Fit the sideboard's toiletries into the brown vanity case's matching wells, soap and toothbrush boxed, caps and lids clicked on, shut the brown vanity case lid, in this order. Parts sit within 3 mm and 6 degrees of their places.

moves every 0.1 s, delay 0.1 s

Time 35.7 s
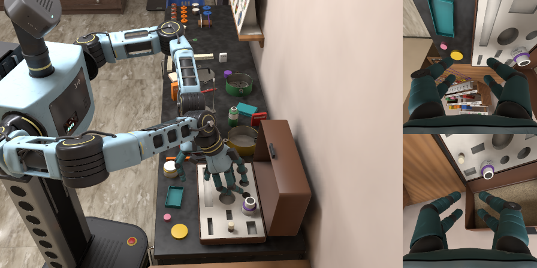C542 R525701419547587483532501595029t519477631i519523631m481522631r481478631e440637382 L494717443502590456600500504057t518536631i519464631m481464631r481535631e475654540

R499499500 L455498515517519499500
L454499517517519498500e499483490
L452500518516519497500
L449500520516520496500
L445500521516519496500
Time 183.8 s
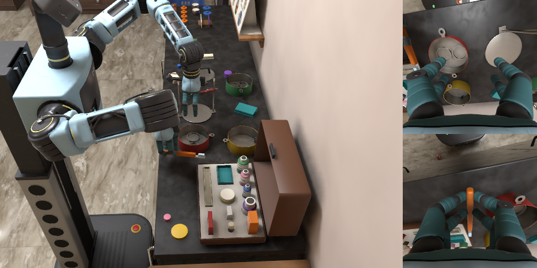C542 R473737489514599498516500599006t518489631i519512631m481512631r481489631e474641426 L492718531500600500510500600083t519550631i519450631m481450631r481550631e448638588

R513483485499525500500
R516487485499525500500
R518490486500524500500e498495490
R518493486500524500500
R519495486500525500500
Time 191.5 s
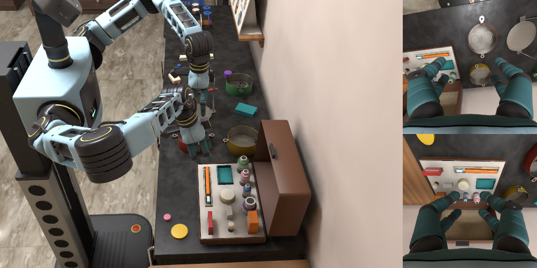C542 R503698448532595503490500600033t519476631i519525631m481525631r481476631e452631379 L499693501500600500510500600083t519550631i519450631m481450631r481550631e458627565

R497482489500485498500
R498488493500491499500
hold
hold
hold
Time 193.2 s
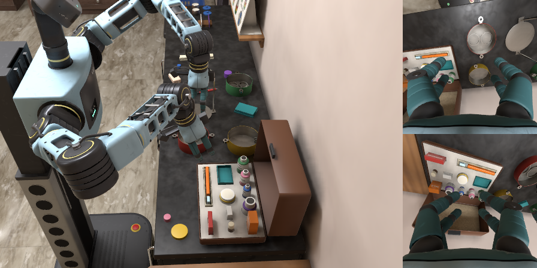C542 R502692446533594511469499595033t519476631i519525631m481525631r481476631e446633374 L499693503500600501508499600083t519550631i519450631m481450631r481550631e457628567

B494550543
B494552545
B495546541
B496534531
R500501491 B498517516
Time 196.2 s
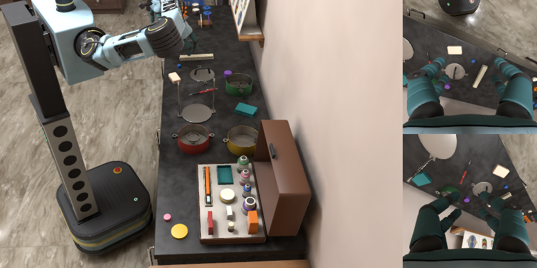C542 R487691590524594525427500568033t519476631i519525631m481525631r481476631e473633500 L456693638500600500459500591083t519550631i519450631m481450631r481550631e388628673

hold
hold
hold
L501507498
L504516494
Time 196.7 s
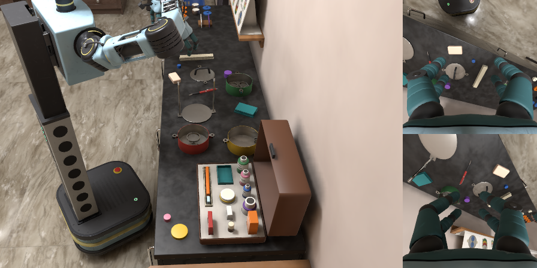C542 R487691590523594525427500568033t519476631i519525631m481525631r481476631e473633500 L456693638500600500459500591083t519550631i519450631m481450631r481550631e389628673

L509533489
L514546484
L517557481
L518562480
L518564480
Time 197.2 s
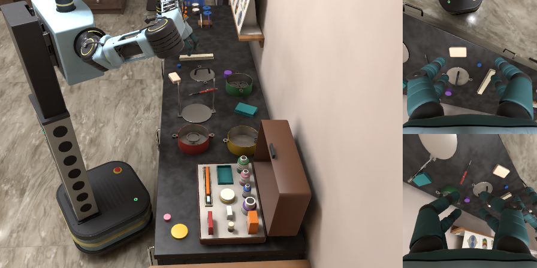C542 R487691590524594525427500568033t519476631i519525631m481525631r481476631e473633500 L462710632499600500459500591083t519550631i519450631m481450631r481550631e396633670

L517565480
L515562482
L512557486
L508543491
L504528495
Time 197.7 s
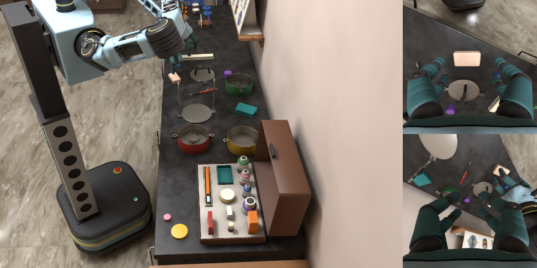C542 R487691590524594525427500568033t519476631i519525631m481525631r481476631e473633500 L469736625499600500459499591083t519550631i519450631m481450631r481550631e409648662

L501514498
hold
hold
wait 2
L499503500
L499508500
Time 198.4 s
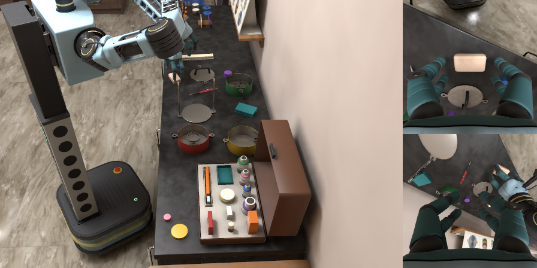C542 R487691590523594525427500568033t519476631i519525631m481525631r481476631e473633500 L469741624500600500459500591083t519550631i519450631m481450631r481550631e411652660

L499514501
L499518501
L498516501500499499500
L498511500
hold
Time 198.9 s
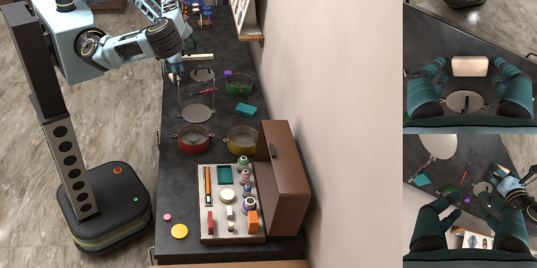C542 R487691590523594525427500568033t519476631i519525631m481525631r481476631e473633500 L470747624500600500459500591083t519550631i519450631m481450631r481550631e412655659

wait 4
L499499501
hold
L498499501
hold
hold
hold
Lt500495500i500505500m500506500r500495500
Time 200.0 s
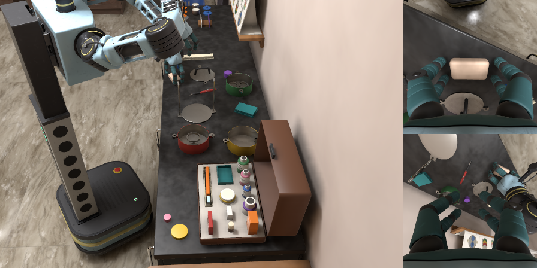C542 R487691590523594525427500568033t519476631i519525631m481525631r481476631e473633500 L469748624501600500458500591083t519550631i519450631m481450631r481550631e412656659

L499500500500501500500t500489500i500511500m500512500r500489500
Lt500489500m500512500r500489500
Lt500499500i500501500m500502500r500498500
Lt500497500i500506500m500507500r500494500
Lt500492499i500513499m500514499r500487499
Lt500489499i500517499m500518499r500483499
L499498501500499500500m500517498
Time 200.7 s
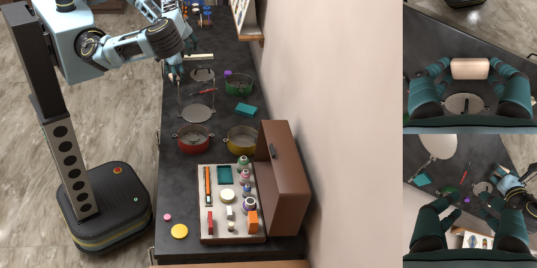C542 R487691590523594525427500568033t519476631i519525631m481525631r481476631e473633500 L469748624500600500459500591065t519541631i519459631m481460631r481541631e412656659

L499493501
L499486503
L499473508
R498500501 L499460515500499500500
R497503507 L501449524
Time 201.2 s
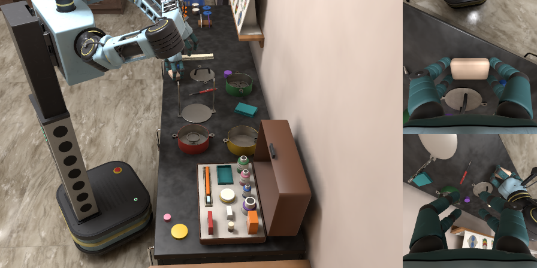C542 R487691590523594525427500568033t519476631i519525631m481525631r481476631e473633500 L470743626500600500458500591065t519540631i519459631m481460631r481541631e411654660

R496508515 L501445530500498500500
R494516529 L502444536500497500500
R492524542 L502445539499497501500
R490530551e511496559 L503445541500497501500
R489533556 L503446542500496501500
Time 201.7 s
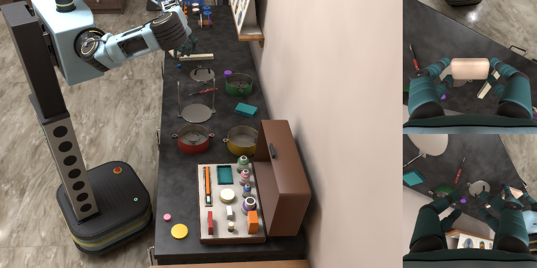C542 R485697600523594525427500568033t519476631i519525631m481525631r481476631e476631509 L471720639500600500455501589065t519540631i519459631m481460631r481541631e403643668

R489534557 L503446542500496500500
R488535557 L502447542500496500500
R489536556e499517564 L502447542500497500500
R489537556e495522563 L502448542501497500500
R490538555e491525560 L503450541501497500500
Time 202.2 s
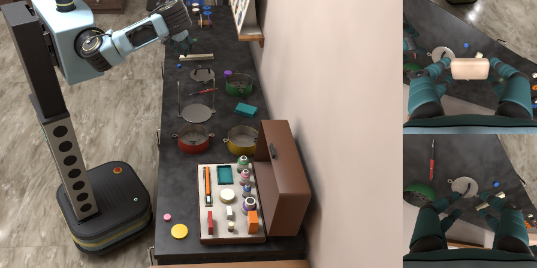C542 R481713624523594524427501568033t519476631i519525631m481525631r481476631e478634536 L472697658500600499450501587065t519540631i519459631m481460631r481541631e397636671

R489539554501499500500e488531558 L503455538
R490541553e484535555 L502465529
R490542550e480537552 L501476519500499500500
R492543543 L500487509
R493541534
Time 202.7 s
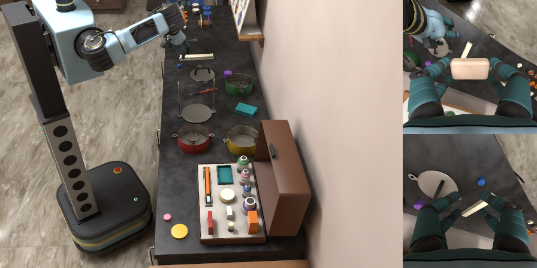C542 R477730647523594524426500568033t519476631i519525631m481525631r481476631e473647561 L473681672500600499448501585065t519540631i519459631m481460631r481541631e396633670

R495533521
R497522511 L499499498501500500500
R499511504
hold
R500501499
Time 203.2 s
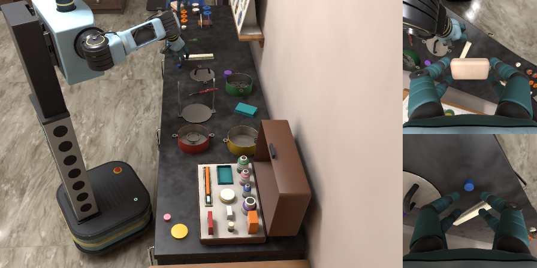C542 R476741655523594525426500568033t519476631i519525631m481525631r481476631e467658571 L473681672500600500448500585065t519540631i519459631m481460631r481541631e397633669

hold
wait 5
R500499498 L499499497
R500499497
hold
R500499498
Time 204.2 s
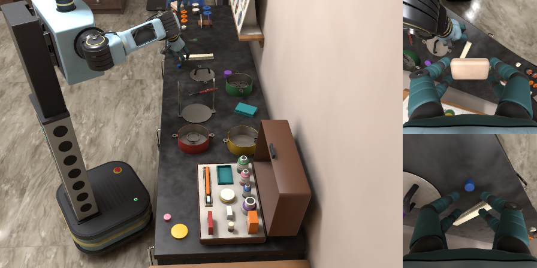C542 R476742654523594525426500568033t519476631i519525631m481525631r481476631e467658571 L474681672500600500448500585065t519540631i519459631m481460631r481541631e397633669

hold
hold
R500503499
R500507499
R500513499
R500516499
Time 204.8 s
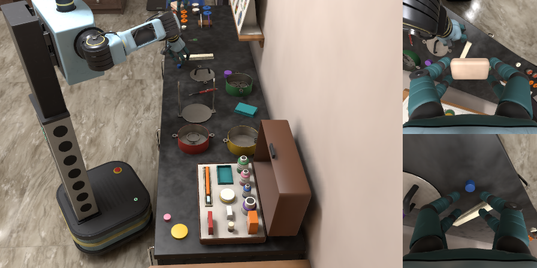C542 R476743654523594525426500568033t519476631i519525631m481525631r481476631e467659571 L474681672500600500448500585065t519540631i519459631m481460631r481541631e397633669

R500515499
R500510499
hold
hold
hold
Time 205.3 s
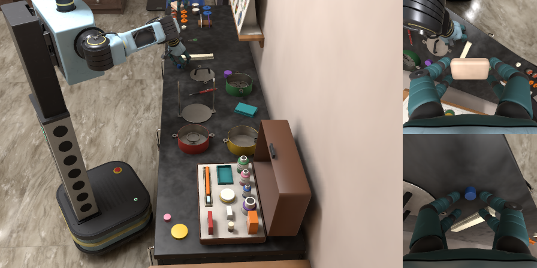C542 R477748655523594525426500568033t519476631i519525631m481525631r481476631e466663572 L474681672500600500448500585065t519540631i519459631m481460631r481541631e397633669

Rt500506500i500494500m500494500r500506500
Rt500512500i500488500m500488500r500512500
Rt500512500i500488500m500488500r500512500
Rt500502499i500496499m500495499r500504499
Rt500505497i500490496m500491496r500508496
Rt500510495i500483492m500486493r500514493
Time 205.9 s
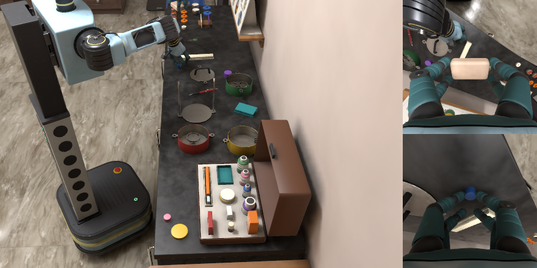C542 R477748655523594525426500568016t519485631i519517632m481514631r481486631e466662572 L473681672500600500448500585065t519540631i519459631m481460631r481541631e397633669

Rt500512495i500482492m500485493r500516493
Ri500482492m500489495
R500494498t500511496
R500487495
R503476486500503500500e509480489
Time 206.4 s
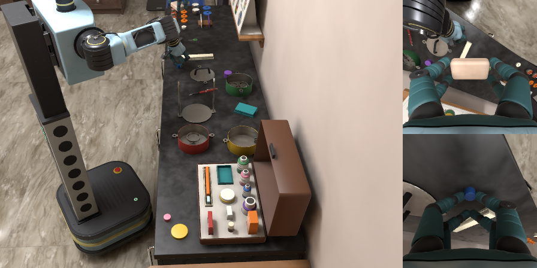C542 R477748655523594525426500568013t519486630i519515630m481506627r481494627e466662572 L474681672500600500448500585065t519540631i519459631m481460631r481541631e397633669

R505468475500506500500e515470480 Le503500497
R509463461500509500500e519462470
R512463451500512500500
R514466443500515500500
R514470440500517500500 L499500498
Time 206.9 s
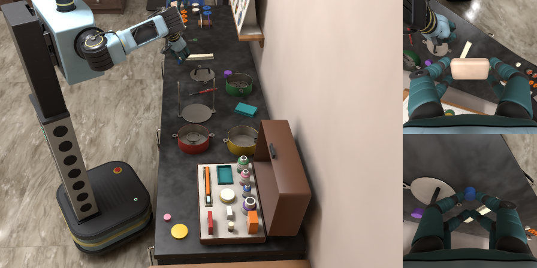C542 R479735644526594524432500574012t519486630i519515630m481506627r481494627e472650562 L474681672500600500448500585065t519540631i519459631m481460631r481541631e397632669

R515472439500518500500e513471452
R515474438499519501500e509473452
R515475437499518501500
R514477437499517501500
R514479439499515500500e505492445
